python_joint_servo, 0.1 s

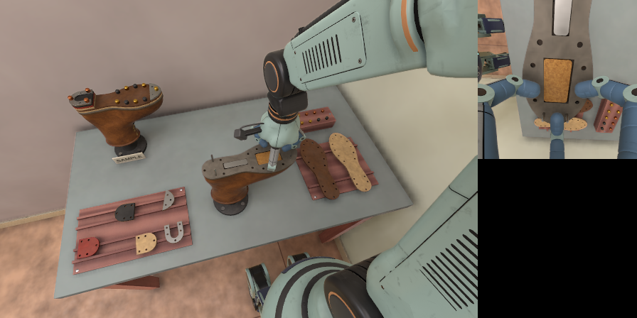R joints -6 -1 130 -2 43 35, 317 31 244, -1 -1 -100, 89 -45 0, 45, tips 0 -31 133, 27 16 133, -25 14 132. Torso joints 270. Base. Head -14 60. Camera 38 194 747, 49 -12 -86, -24 -97 0
arm.servo_j([-0.106, -0.010, 2.267, -0.039, 0.753, 0.605])
arm.gripper.move(0.045)
arm.move_thumb(0.000, -0.031, 0.133)
arm.move_index(0.027, 0.016, 0.133)
arm.move_middle(-0.025, 0.014, 0.132)
torso.move(0.270)
base.move(0.000, 0.000, 0.000)
head.move(-0.246, 1.043)

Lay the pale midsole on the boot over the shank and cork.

arm.servo_j([-0.095, -0.022, 2.271, -0.015, 0.750, 0.577])
arm.gripper.move(0.044)
arm.move_thumb(0.000, -0.030, 0.133)
arm.move_index(0.026, 0.016, 0.133)
arm.move_middle(-0.026, 0.015, 0.132)
